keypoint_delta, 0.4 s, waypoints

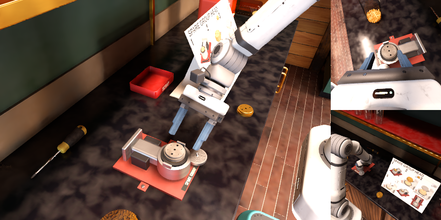R 61 465 440, -45 75 -49, -74 0 67, 66. Base. Camera 1506, 2 65 76, 100 -2 0

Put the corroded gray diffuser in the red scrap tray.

R474533492505497497501497492 B500500500
